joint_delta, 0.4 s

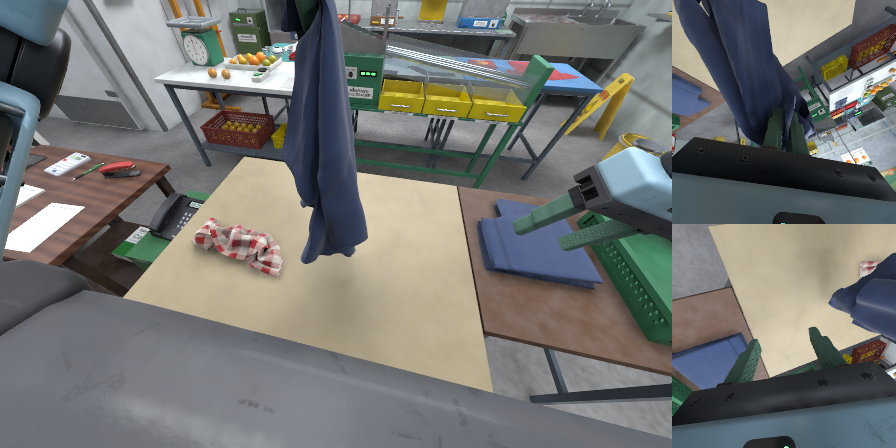R joints 98 60 -52 125 -79 96 -117, 399 -228 336, 17 29 -94, -7 96 28, 68. L joints 130 27 -62 101 77 -113 24, 495 134 540, 63 3 -78, 51 73 45, 7. Torso joints 467. Base. Camera 149 17 582, 63 14 -77, 22 -98 0

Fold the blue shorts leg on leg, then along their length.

R405475491454469499469500 L395491495461466520464498 T539 B500500500
